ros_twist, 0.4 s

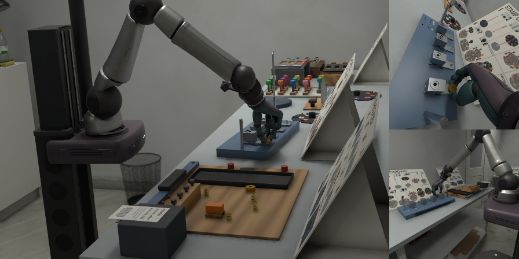R 570 35 53, -2 -1 -100, 60 80 -2, 16, tips 9 30 123, 24 59 125, 6 62 125, -10 40 60, -21 40 55. Base. Camera 717 -1793 568, -19 95 -25, 98 18 -6

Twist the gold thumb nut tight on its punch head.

twist: {linear: {x: 0.001, y: -0.001, z: 0.001}, angular: {x: 0.00, y: -0.01, z: -0.82}}
gripper: {position: 0.000}
thumb: {thumb_x: 0.012, thumb_y: 0.013, thumb_z: -0.008}
index: {index_x: -0.001, index_y: -0.002, index_z: -0.003}
middle: {middle_x: 0.000, middle_y: -0.003, middle_z: -0.003}
ring: {ring_x: 0.000, ring_y: 0.002, ring_z: -0.004}
little: {little_x: -0.001, little_y: 0.003, little_z: -0.007}
cmd_vel: {linear: {x: 0.000, y: 0.000}, angular: {z: 0.002}}
